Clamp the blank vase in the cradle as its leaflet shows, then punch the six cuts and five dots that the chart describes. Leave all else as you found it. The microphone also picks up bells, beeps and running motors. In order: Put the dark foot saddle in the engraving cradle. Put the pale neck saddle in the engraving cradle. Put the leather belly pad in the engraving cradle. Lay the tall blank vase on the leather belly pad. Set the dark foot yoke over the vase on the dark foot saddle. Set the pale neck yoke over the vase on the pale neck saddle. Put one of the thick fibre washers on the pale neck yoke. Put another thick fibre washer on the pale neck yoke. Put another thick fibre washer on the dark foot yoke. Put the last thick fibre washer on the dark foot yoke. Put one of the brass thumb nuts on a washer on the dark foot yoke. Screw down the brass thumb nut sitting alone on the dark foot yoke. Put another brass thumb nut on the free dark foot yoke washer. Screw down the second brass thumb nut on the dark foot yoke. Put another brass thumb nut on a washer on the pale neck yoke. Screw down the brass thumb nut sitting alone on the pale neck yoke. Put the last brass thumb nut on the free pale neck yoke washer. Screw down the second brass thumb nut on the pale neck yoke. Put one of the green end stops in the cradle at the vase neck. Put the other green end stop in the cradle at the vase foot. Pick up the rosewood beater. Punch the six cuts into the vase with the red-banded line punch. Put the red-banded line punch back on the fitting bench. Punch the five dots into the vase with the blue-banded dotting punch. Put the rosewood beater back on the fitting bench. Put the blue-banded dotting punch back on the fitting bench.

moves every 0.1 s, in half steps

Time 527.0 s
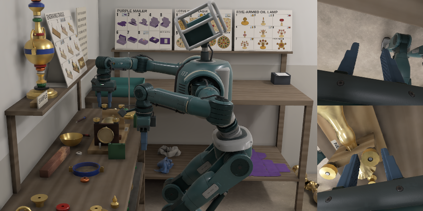C515 R435637750500600500400500510039e476594811 L487646632500600500503500600040e552600595

R500500500500390500500
R500500500500388500500
R497500500499388498500
R497500500499388498500
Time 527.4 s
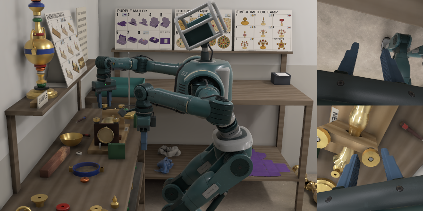C515 R435637750501600500424500435039e476595811 L487646632500600500503500600040e552600595

R499500498500390500500
R500500497500390500500
R500500497500388500500
R499500498499388498500
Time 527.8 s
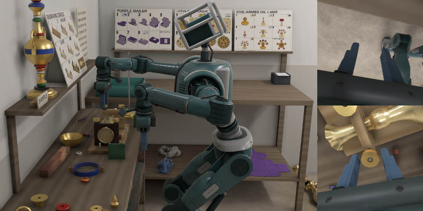C515 R435637750500600500493500400039e476595811 L487646632500600500503500600040e552600595

R500500500499390498500
R502500499500388500500
R502500499500388500500
R502500499500416500500
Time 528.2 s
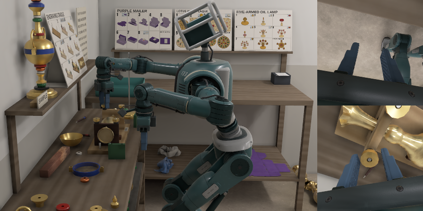C515 R435637749500600500566500425039e476596811 L487646632500600500503500600040e552600595

R500500500500460500500
hold
R500500500500500500461
R500500500
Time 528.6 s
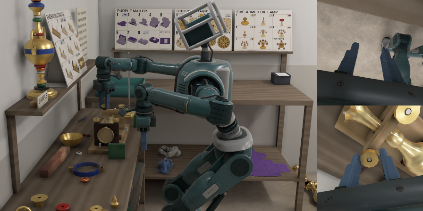C515 R435637749500600500573500431030e476596811 L487646632500600500503500600040e552600595

hold
hold
hold
R502500499500528500500
R502500499500570500500
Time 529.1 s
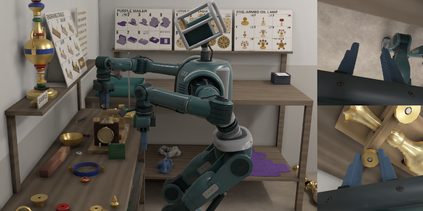C515 R434637750500600500568500427028e476596811 L487646632500600500503500600040e552600595

R500500500500602500500
R501500502500610500500
R501500502500612500500
R501500502500612500500
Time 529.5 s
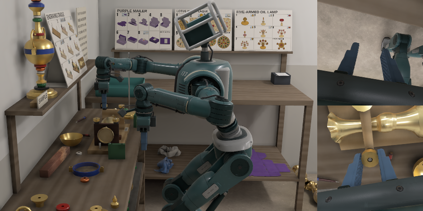C515 R434637750500600500499500400027e476596811 L487646632500600500503500600040e552600595

R501500502500612500500
R503500503501612502500
R503500503503612500500
R503498503502610499500
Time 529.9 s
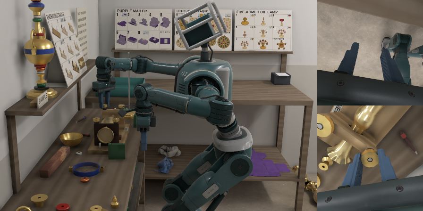C515 R434637750500600500428500431028e476596811 L487646632500600501503499600040e552600595

R503498503502612499500e503488503
R503498503502612499500
R504498502502612499500
R505498503502612499500
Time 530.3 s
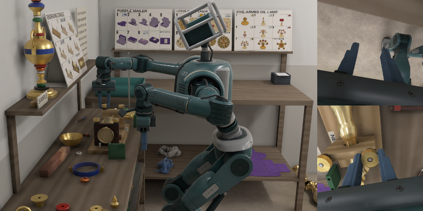C515 R435637750500600500400500504027e476594812 L487646632500600500503500600040e552600595

R505498503502584499500
R505498503502542499500
hold
hold
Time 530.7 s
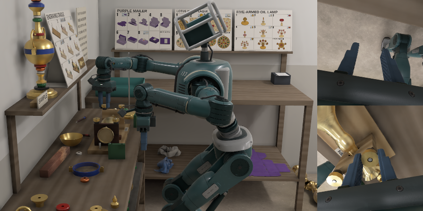C515 R435637750500600500409500541027e476594812 L487646632500600501503499600040e552600595

R500500500500500500500
hold
hold
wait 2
R501500502500500500515
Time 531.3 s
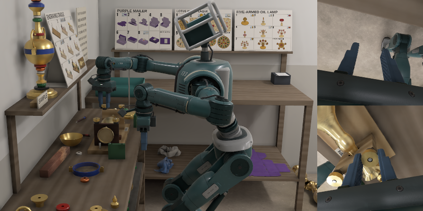C515 R435637750500600500409500541027e476594812 L487646632500600500503500600040e552600595

R501500502500500500512
hold
hold
R500498500500478500500
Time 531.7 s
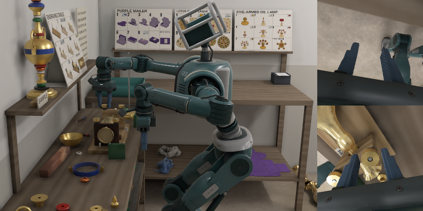C515 R435637750500600500409500541039e476594812 L487646632500600500503500600040e552600595

R501498502502438499500
R501500502502404499500
R500500500500390500500
R500500500499388498500
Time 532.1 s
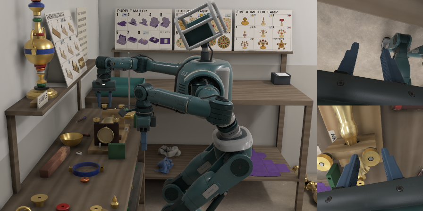C515 R435637750500600500401500483039e476594812 L487646632500600500503500600040e552600595

R498500501499390498500
R499500498500388500500
R499500498500388500500
R499500498500388500500
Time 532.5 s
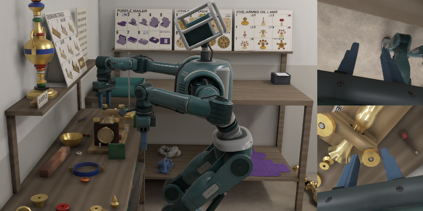C515 R435637750500600500443500418039e476595811 L487646632500600500503500600040e552600595

R499500498499390498500
R500500497499388498500
R500500497500386500500
R499500498500390500500
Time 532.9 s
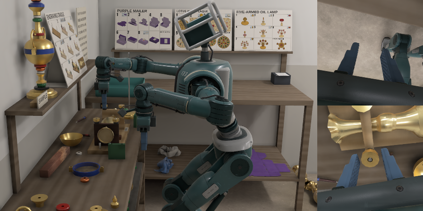C515 R435637750500600500519500402039e476596811 L487646632500600500503500600040e552600595

R502500499500388500500
R502500499500410500500
R500500500500452500500
R500500500
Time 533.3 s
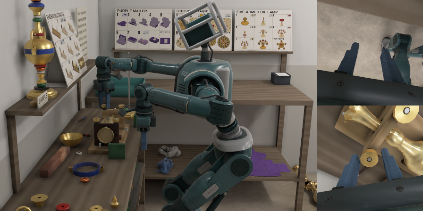C515 R435637749500600500572500431039e476596811 L487646632500600500503500600040e552600595

R500500500500498500500
R500500500500500500461
hold
hold
